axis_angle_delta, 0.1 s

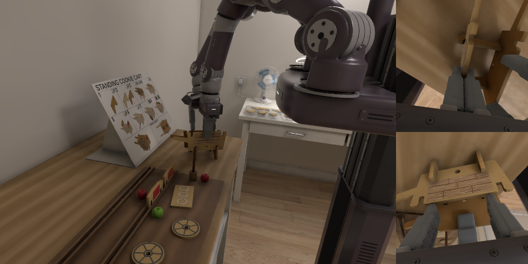R 391 -140 106, -22 41 -89, -88 -48 0, 70. L 364 -90 97, 0 -1 -100, 48 -88 0, 6. Base. Camera 187 820 432, 21 -92 -33, -97 -25 7

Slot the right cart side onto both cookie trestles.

right position: 0.0 0.0 -0.4; rotation: 0.20 0.97 0.12 0.1; gripper: 7.0
left position: 0.0 0.0 -1.1; rotation: -0.79 -0.62 -0.03 0.2; gripper: 0.5
base: 0.0 0.0 0.0
